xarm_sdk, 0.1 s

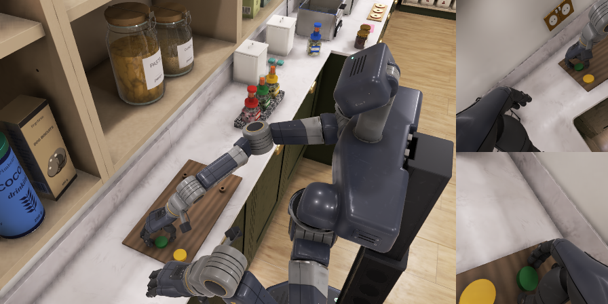R 530 250 27, 0 1 -100, 81 58 0, 51, tips 15 14 124, 24 80 125, 6 80 125, -10 40 66, -21 39 60. L 299 458 259, 0 0 -100, -100 0 0, 96, tips 15 12 123, 21 -106 124, 4 -106 125, -13 -107 122, -28 -104 102. Base. Camera 37 760 1047, 32 -66 -68, -90 -44 0
right.set_servo_cartesian([529.9, 250.1, 26.5, 179.9, -0.3, 125.7])
right.set_gripper_position(452)
right.move_thumb(14.7, 13.8, 124.1)
right.move_index(23.6, 80.1, 125.4)
right.move_middle(6.2, 79.8, 125.5)
right.move_ring(-9.6, 40.0, 66.1)
right.move_little(-21.3, 39.1, 59.6)
left.set_servo_cartesian([299.1, 458.1, 258.8, 179.8, -0.1, -90.0])
left.set_gripper_position(850)
left.move_thumb(15.1, 12.0, 123.1)
left.move_index(21.1, -105.7, 124.2)
left.move_middle(4.0, -106.2, 125.3)
left.move_ring(-12.5, -106.9, 121.5)
left.move_little(-28.1, -104.4, 102.2)
base.move(0.0, 0.0, 0.0)

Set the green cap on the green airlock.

right.set_servo_cartesian([530.4, 249.9, 25.2, 179.9, -0.3, 125.7])
right.set_gripper_position(366)
right.move_thumb(14.6, 18.9, 124.1)
right.move_index(23.6, 75.9, 125.4)
right.move_middle(6.2, 75.6, 125.5)
right.move_little(-21.0, 39.1, 58.8)
left.set_servo_cartesian([298.9, 457.9, 258.8, 179.8, 0.0, -90.0])
